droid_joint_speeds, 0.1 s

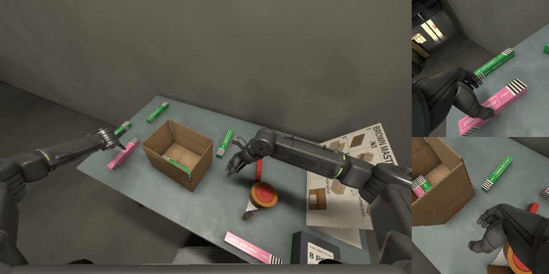R joints 54 48 -76 110 71 -66 83, 415 -91 149, -50 53 -68, 75 -12 -65, 40, tips 13 13 105, 18 65 105, 4 65 105, -10 66 102, -23 68 91. L joints 63 54 -95 73 34 -53 116, 591 438 88, 22 -10 -97, -48 -88 -2, 56, tips 13 -5 105, 18 -74 105, 4 -74 106, -10 -74 102, -22 -74 92. Torso joints 798. Base. Head 0 50. Camera 132 1 704, 64 0 -77, 0 -100 0

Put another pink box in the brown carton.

[0.00, 0.00, 0.00, 0.00, 0.00, 0.00, 0.00, 0.51, 0.000, 0.000, 0.000, 0.000, 0.000, 0.000, 0.000, 0.000, 0.000, 0.000, 0.000, 0.000, 0.000, 0.000, 0.000, 0.01, 0.00, -0.02, 0.00, 0.01, 0.00, 0.01, 0.30, 0.000, 0.000, 0.000, 0.000, 0.000, 0.000, 0.000, 0.000, 0.000, 0.000, 0.000, 0.000, 0.000, 0.000, 0.000, 0.000, 0.000, 0.000, 0.00, 0.00, 0.00]
